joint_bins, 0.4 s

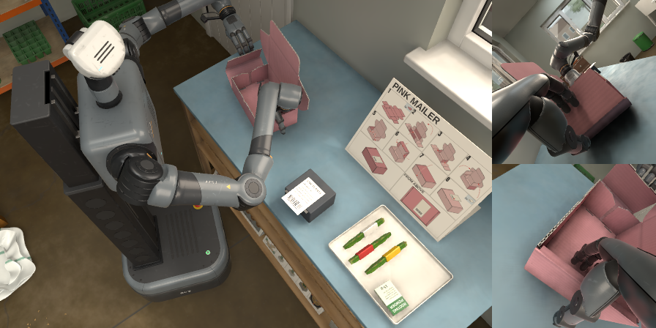R joints 56 18 -58 85 71 -75 -36, 517 99 28, 5 -18 -98, -20 96 -19, 80, tips 17 -2 124, 28 95 125, 6 95 125, -17 95 121. L joints 2 61 11 81 131 -91 -92, 468 406 99, 22 -53 -82, -8 83 -55, 50, tips 17 -13 124, 27 -80 125, 6 -80 125, -16 -80 121. Torso joints 566. Base. Camera 279 -788 1288, 6 51 -86, 97 -24 -7

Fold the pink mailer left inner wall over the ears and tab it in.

128 128 128 128 128 128 128 226 128 128 128 128 128 128 128 128 128 128 128 128 123 112 122 163 125 154 144 133 128 128 128 128 128 128 128 128 128 128 128 128 128 128 128 128
